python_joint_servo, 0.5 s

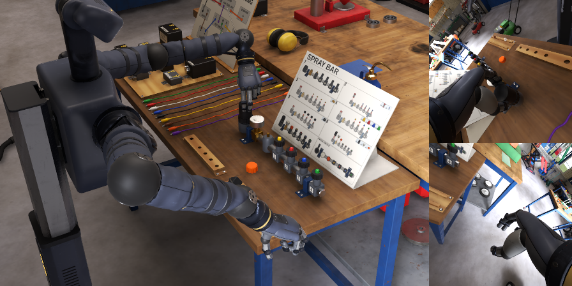R joints 35 120 -69 132 47 -25 63, 338 -467 982, 1 0 -100, 98 -18 1, 48, tips 15 15 125, 24 78 125, 6 78 126, -10 40 66, -21 39 59. L joints 72 28 -61 48 102 -96 -92, 613 206 976, 0 -1 -100, 34 94 -1, 39, tips 14 -20 124, 24 -74 125, 6 -74 125, -10 -42 56, -22 -41 51. Torso joints 740. Base. Camera -232 -1348 1985, 35 76 -55, 89 -45 -5
right.servo_j([0.618, 2.089, -1.205, 2.312, 0.814, -0.430, 1.106])
right.gripper.move(0.048)
right.move_thumb(0.015, 0.015, 0.125)
right.move_index(0.024, 0.078, 0.125)
right.move_middle(0.006, 0.078, 0.126)
right.move_ring(-0.010, 0.040, 0.066)
right.move_little(-0.021, 0.039, 0.059)
left.servo_j([1.258, 0.484, -1.056, 0.833, 1.775, -1.678, -1.599])
left.gripper.move(0.039)
left.move_thumb(0.014, -0.020, 0.124)
left.move_index(0.024, -0.074, 0.125)
left.move_middle(0.006, -0.074, 0.125)
left.move_ring(-0.010, -0.042, 0.056)
left.move_little(-0.022, -0.041, 0.051)
torso.move(0.740)
base.move(0.000, 0.000, 0.000)

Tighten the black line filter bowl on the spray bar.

right.servo_j([0.616, 2.090, -1.204, 2.311, 0.817, -0.427, 1.104])
right.move_thumb(0.015, 0.016, 0.125)
right.move_index(0.024, 0.077, 0.125)
left.servo_j([1.206, 0.592, -1.048, 1.035, 1.769, -1.498, -1.299])
left.gripper.move(0.047)
left.move_thumb(0.015, -0.017, 0.124)
left.move_index(0.024, -0.077, 0.125)
left.move_middle(0.006, -0.077, 0.125)
left.move_ring(-0.010, -0.041, 0.057)
left.move_little(-0.021, -0.042, 0.052)
